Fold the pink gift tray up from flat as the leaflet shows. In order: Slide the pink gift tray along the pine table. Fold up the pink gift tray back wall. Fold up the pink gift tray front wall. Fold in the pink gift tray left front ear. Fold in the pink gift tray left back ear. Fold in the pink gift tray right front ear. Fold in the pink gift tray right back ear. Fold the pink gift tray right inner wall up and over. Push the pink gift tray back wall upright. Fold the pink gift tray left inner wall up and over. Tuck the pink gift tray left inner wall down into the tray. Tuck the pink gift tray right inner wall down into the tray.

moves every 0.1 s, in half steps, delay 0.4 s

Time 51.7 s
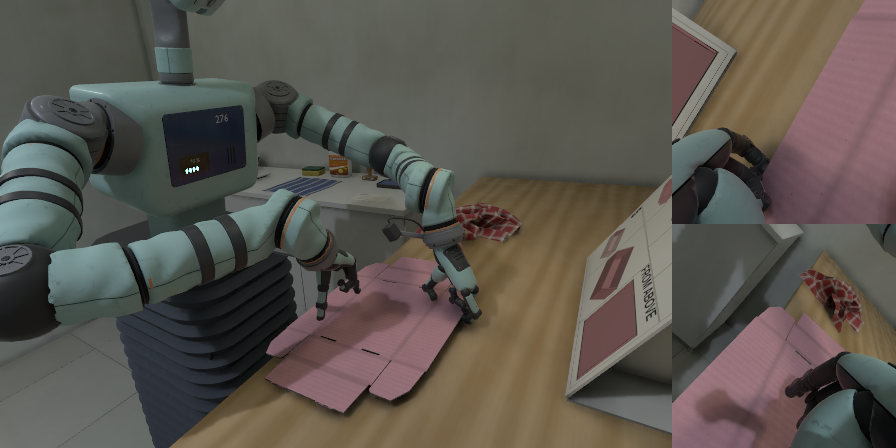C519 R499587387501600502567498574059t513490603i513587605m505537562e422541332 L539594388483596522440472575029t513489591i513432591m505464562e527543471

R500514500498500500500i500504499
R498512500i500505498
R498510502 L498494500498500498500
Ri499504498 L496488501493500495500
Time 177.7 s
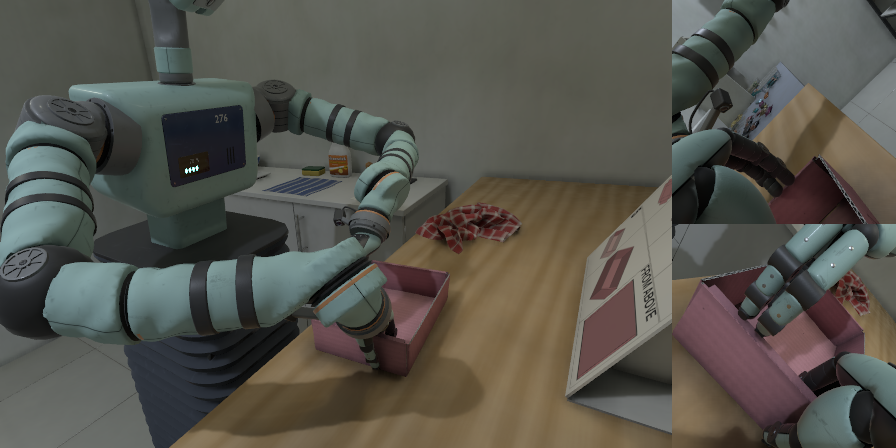C519 R507591357500600500548500588003t513538604i518554605m504554604e426543334 L497580374488597478546525585042t512489605i518436605m503433605e532535473

Li500497500
Li500492501
Li500491501
hold
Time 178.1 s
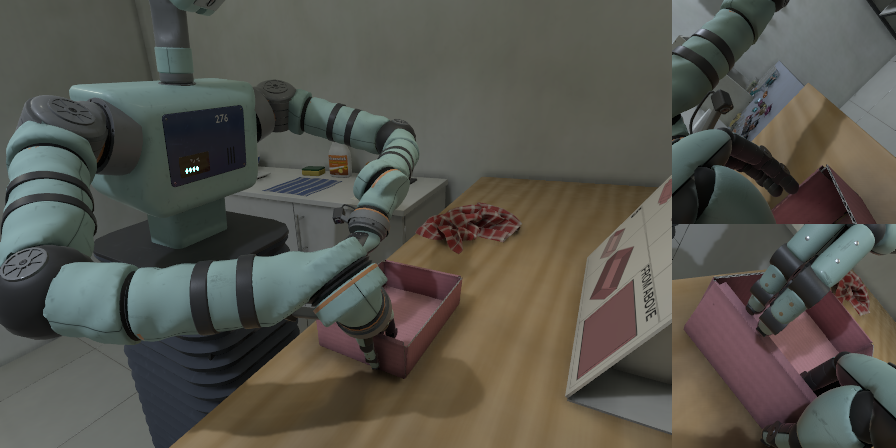C519 R507591357500600500548500588003t513538604i518554605m504554604e426543334 L497579373488597479546524585039t512489605i518443604m503432605e532534472

L498498502i500496500
L503498504500508500500t500503499i500495500m500497500
L509500507500520500500
L509498509500520500500t500502500
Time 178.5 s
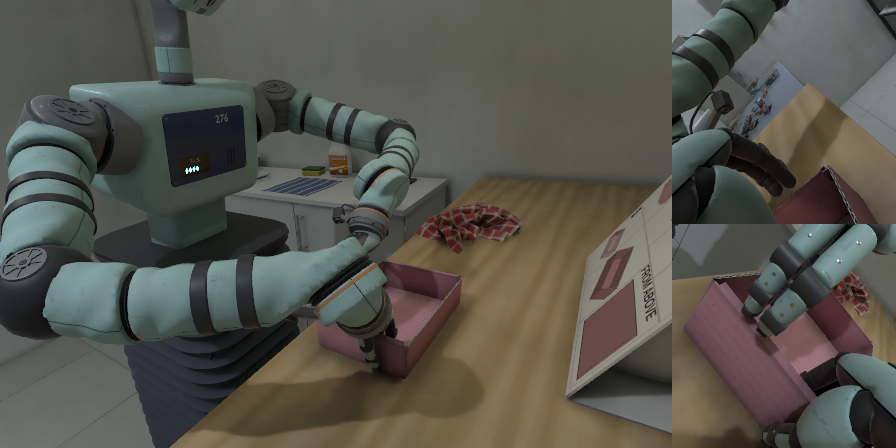C519 R507591357500600500548500588003t513538604i518554605m504554604e426543334 L497579373488597479546524585043t512489605i518434605m503432605e532534472

L505498509500512500500i500499500
L501498508
L501498504
Rt499504498m500500501
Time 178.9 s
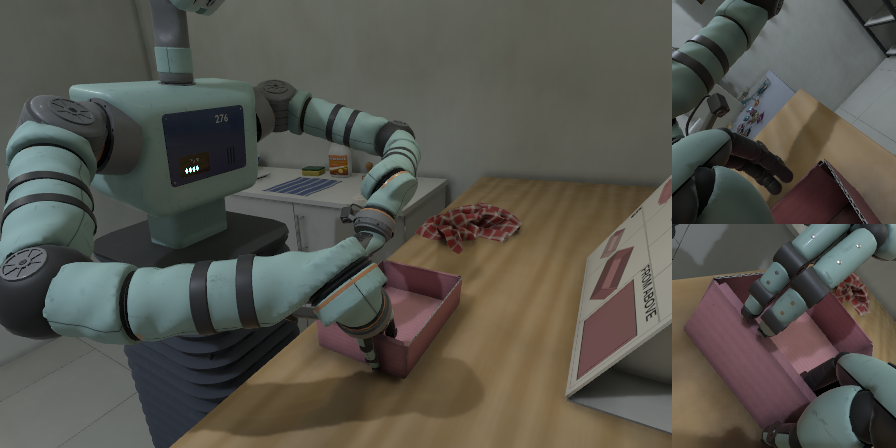C519 R507591357500600500548500588003t513538604i518554605m504554604e426543334 L498580374486597480555524580049t512491604i518430605m503430605e531536472

L498498502
hold
Rm500498500
L498498502
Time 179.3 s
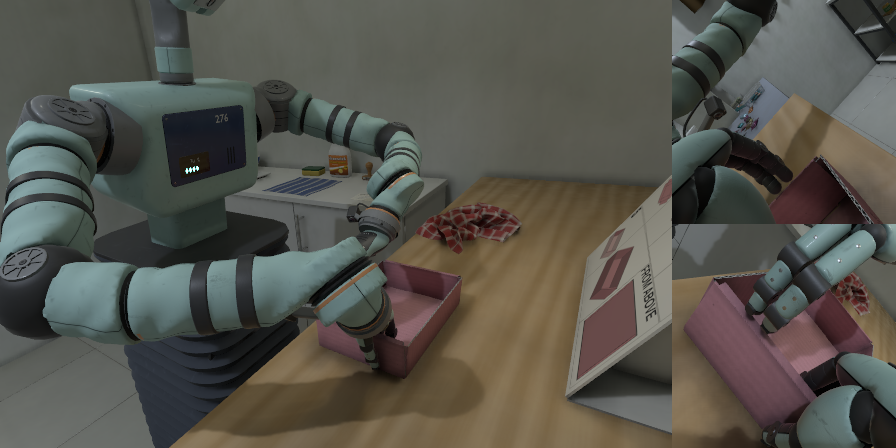C519 R507591357500600500548500588003t513538604i518554605m504554605e426543334 L499580375486597481557524579049t512491605i518430605m503430605e531536472

hold
L501500504
L501500504
L499500504
L499502504
L501506504
L501508504m500502501
L501510506
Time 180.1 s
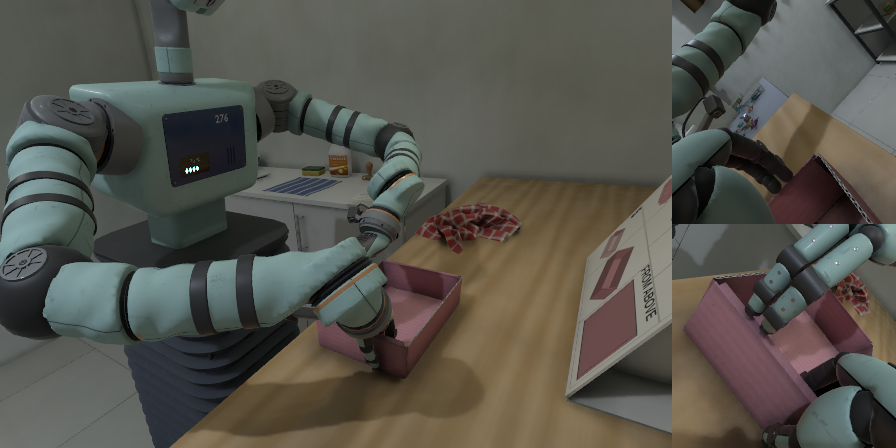C519 R507591357500600500548500588003t513538604i518554605m504553605e426543334 L499580375486597481557524579049t512491605i518430605m503429605e531536473

L503512506i500501500
L503516506m501505501
hold
L501516504i500503501m501507501
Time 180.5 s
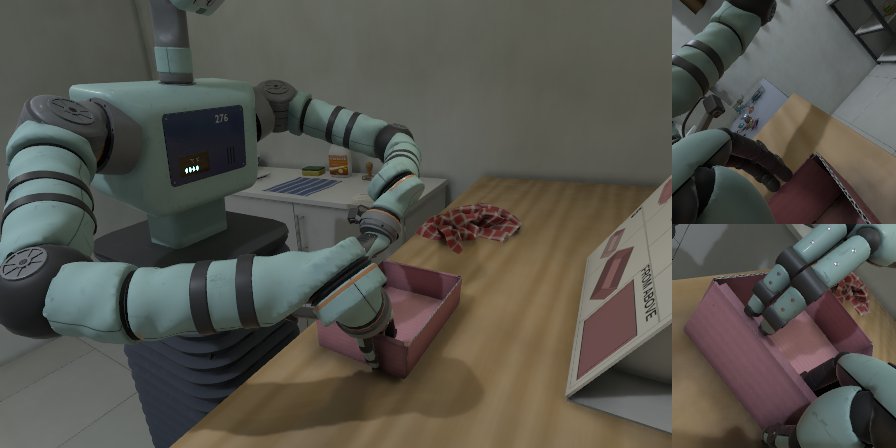C519 R507591357500600500548500588003t513538604i518554605m504553605e426543334 L499581376485597480557525579051t512491605i518429605m503427605e531537473

Lm500508501
Li500504500m500509501
Lm500510501
Li500505500m501511500
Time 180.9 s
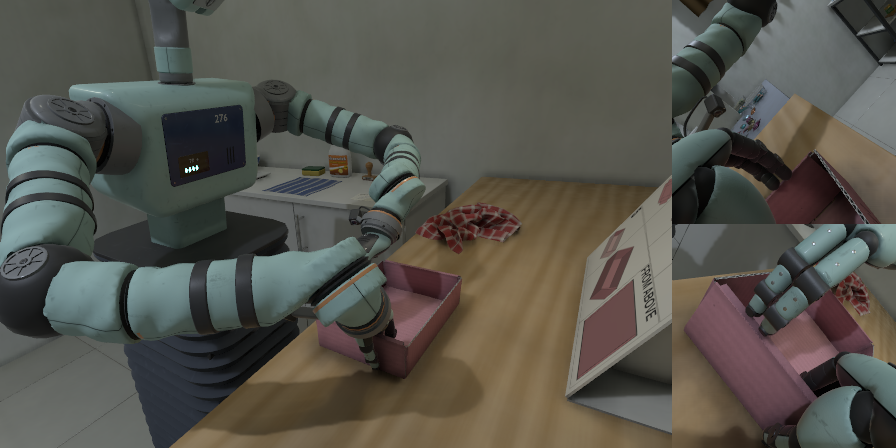C519 R507591357500600500548500588003t512538604i518554605m504553605e426544334 L500581376485596478556526578052t512491605i518428605m503425605e531538474

Lm501511500
Lm501512500
L501516504
L501518504i500504500m501513500
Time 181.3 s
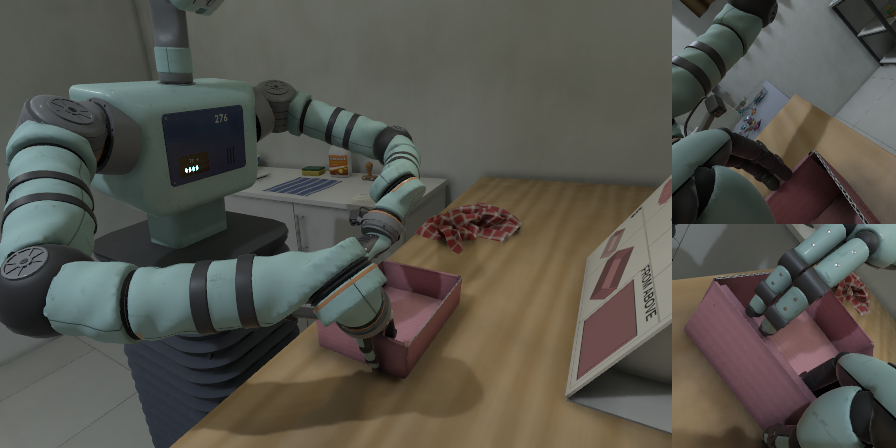C519 R507592357500600500548500588003t512538604i518554605m504553605e426544334 L500581376485596478556527578052t512491605i518429605m503426605e531538474

L501520506
Rt501504499m500498498 L503522506m500514500
L503522506i500505500
Lm500515499
L503522506m501516499
hold
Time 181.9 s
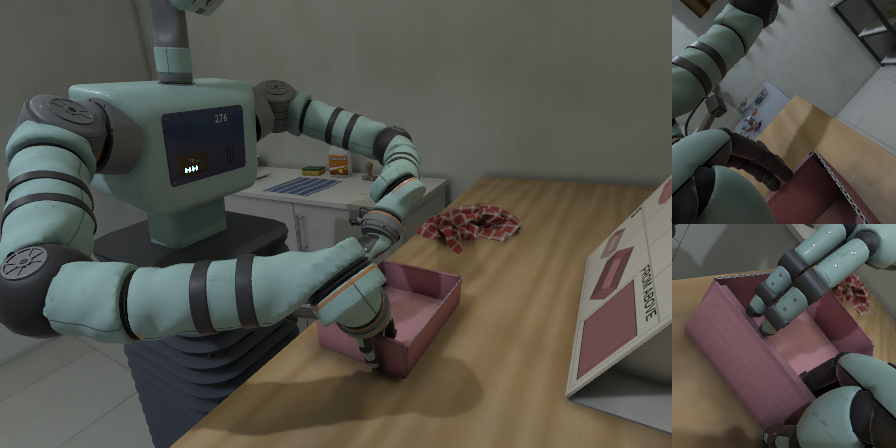C519 R507591357500600500548500588003t512538604i518554605m504553605e426544334 L500581376484596478556527578051t512491605i518429606m504426605e531539475

Lm501517499
Li499506499m500518498
hold
Rt500502499i500498499m500499499 Lm500519498
Rt500499500i500499500m500499500 Lm501519498
Ri500501500m500501500 Lm501519498
Rt500498500i500501500m500502500 Li500504500m501520498
Rt500498500i500502500m500503500 Li501497501m501521498
Rt500497500i500503500m500503500 Li501496501
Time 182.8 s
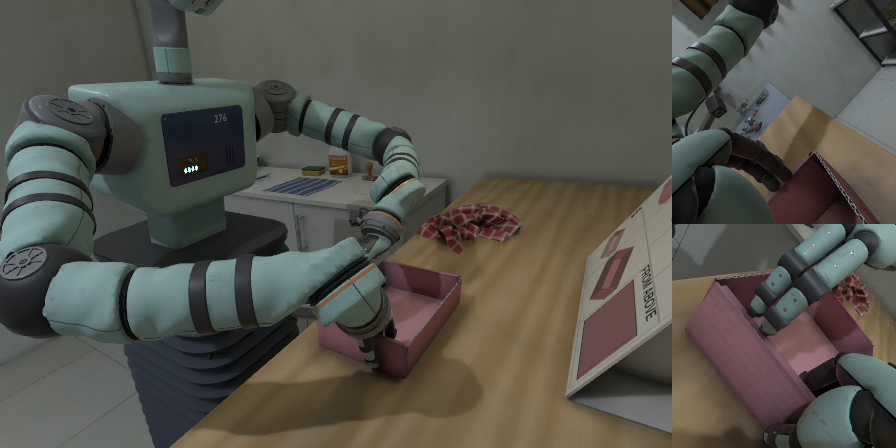C519 R507591357500600500548500588003t513538604i518555605m504554604e426544334 L499581376484596477556528578050t512491605i517430605m503427605e531539475

Rt500486500i500509500m500508500 Lm501522498
Rt500481500i500512500m500511500 Li500498500m501522497
Rt500483500i500508500m500508500 Lm501523497
Ri500503500m500503500
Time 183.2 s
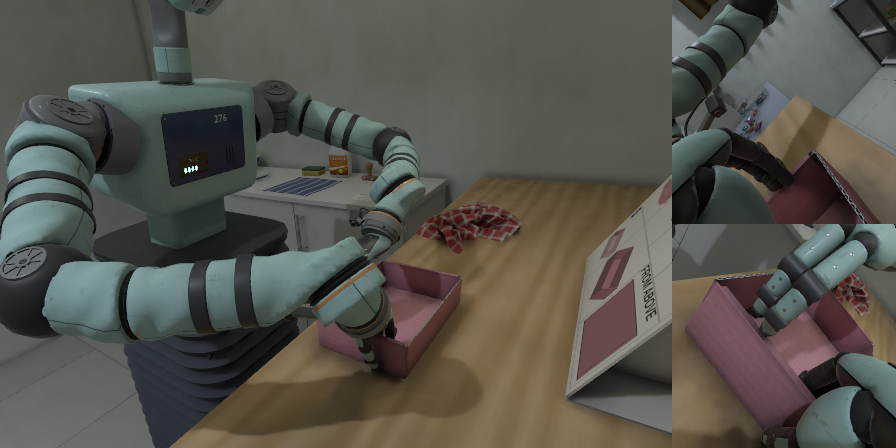C519 R507591357500600500548500588008t512536604i518557605m504556605e426544334 L500581376484596477556528578049t512491605i518433605m503427605e531539475

Ri500498500m500499500 Lm501524497
Ri500497500m500497500
R503498504i500496500 Lm500525496
R503496506m500499501 Li500498500
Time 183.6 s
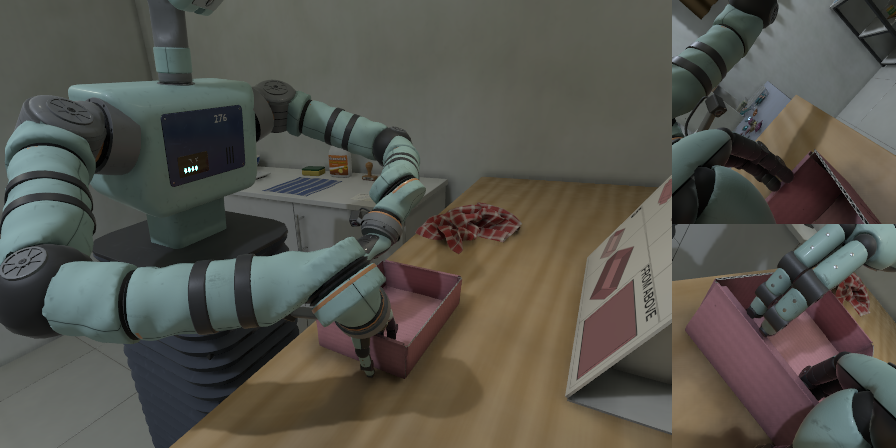C519 R507591357500600500548500588035t512519604i518567605m504566605e426544334 L500581376484596477556528578050t512491605i518431605m504427605e531539475

R503494506
R503494504 Lm501525496
R505494503 L503520506m501526496
R505492505 L500516502m501526495
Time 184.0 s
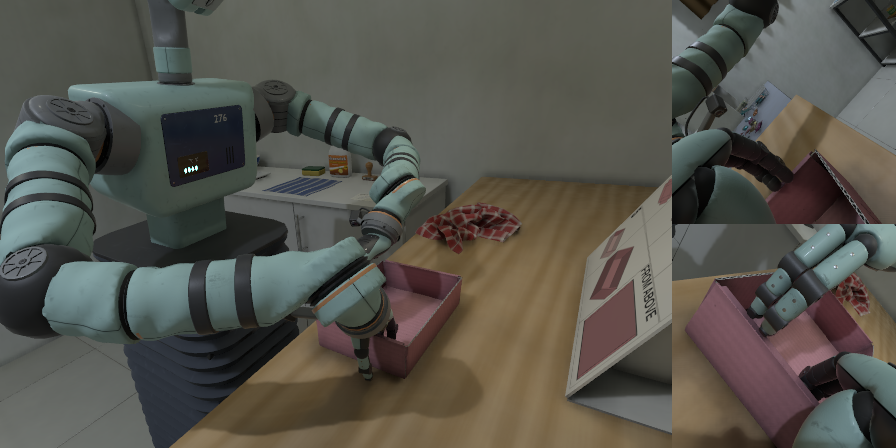C519 R507591358500600500548499588035t512516604i518564605m504563605e426543334 L500581376484596477556528578050t512491605i518431605m504427605e531539475

R503490506 L500512500m501526495
R503490506 L500510502i500501500
R503488504 L498500500i500502500m500507499
R500488502 L496494499504498497500i500505500m500487503
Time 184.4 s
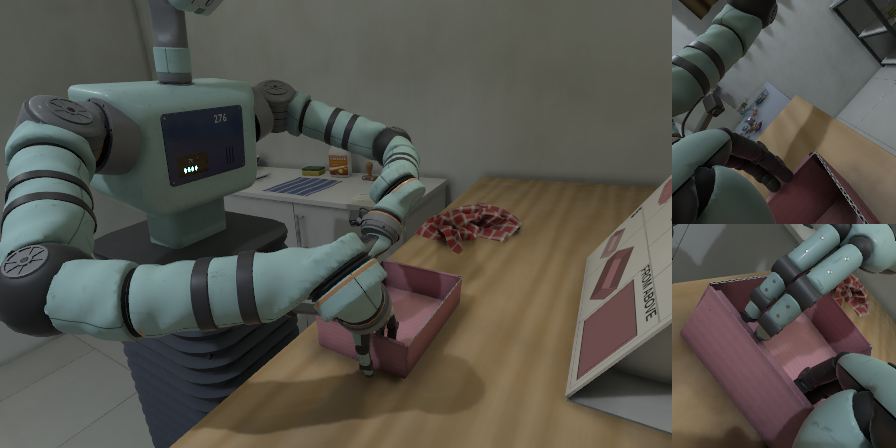C519 R508590358500600500548500588034t512516604i518563605m504564606e427543334 L499581376484596477556527578050t512491605i518429605m503429605e531539474

R496488503 L493486497m499483504
R496488503 L496478499i499504500m499483502
R498490502 L498480502i500501500
L499488504i500499500
